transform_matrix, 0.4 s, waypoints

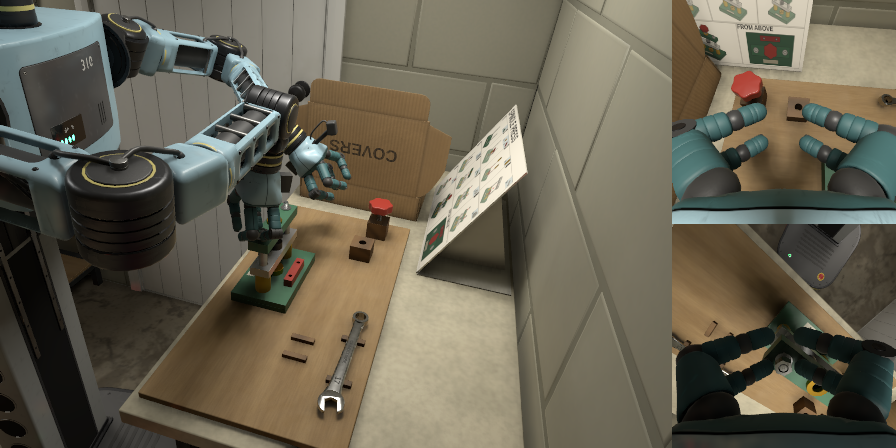R 388 -19 993, -15 -9 -99, -51 86 0, 15, tips 19 -15 109, 19 16 109, -19 18 109, -19 -18 109. L 532 193 992, 76 -7 -64, -9 -100 0, 30, tips 19 23 109, 19 -23 109, -19 -24 109, -19 24 109. Base. Camera 563 -669 1443, -4 85 -52, 99 9 7
right matrix: -0.850 -0.506 -0.147 0.388 -0.498 0.863 -0.086 -0.019 0.170 0.000 -0.985 0.993; gripper: 0.015; thumb: 0.019 -0.015 0.109; index: 0.019 0.016 0.109; middle: -0.019 0.018 0.109; ring: -0.019 -0.018 0.109
left matrix: 0.642 -0.095 0.761 0.532 -0.061 -0.995 -0.073 0.193 0.765 0.000 -0.644 0.992; gripper: 0.030; thumb: 0.019 0.023 0.109; index: 0.019 -0.023 0.109; middle: -0.019 -0.024 0.109; ring: -0.019 0.024 0.109
base: 0.000 0.000 0.000

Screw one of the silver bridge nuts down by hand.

right matrix: -0.083 -0.996 -0.016 0.405 -0.982 0.084 -0.169 -0.029 0.170 0.002 -0.985 0.993; gripper: 0.025; thumb: 0.019 -0.021 0.109; index: 0.019 0.020 0.109; middle: -0.019 0.021 0.109; ring: -0.019 -0.021 0.109
left matrix: 0.642 -0.095 0.761 0.533 -0.061 -0.995 -0.073 0.193 0.765 0.000 -0.644 0.992; gripper: 0.029; thumb: 0.019 0.022 0.109; middle: -0.019 -0.023 0.109; ring: -0.019 0.023 0.109
